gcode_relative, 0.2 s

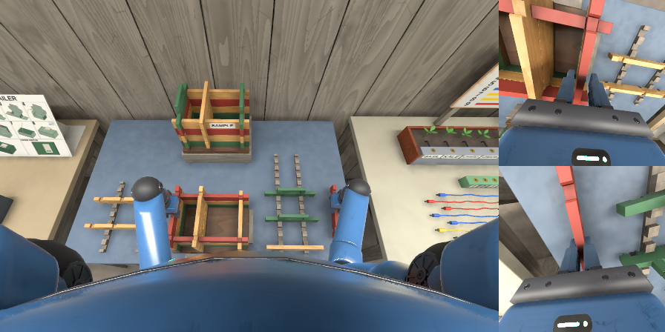R 377 -359 45, 0 0 -100, 11 99 0, 14. L 323 274 177, 1 1 -100, 1 100 1, 29. Base. Head 0 62. Camera 95 0 967, 47 0 -88, 0 -100 0

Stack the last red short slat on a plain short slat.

T1 G91 G1 X-2.1 Y13.5 Z31.3 A0.0 B0.0 C0.0 S0.0
T2 G91 G1 X-0.7 Y12.3 Z17.1 A0.0 B0.0 C-4.9 S28.5
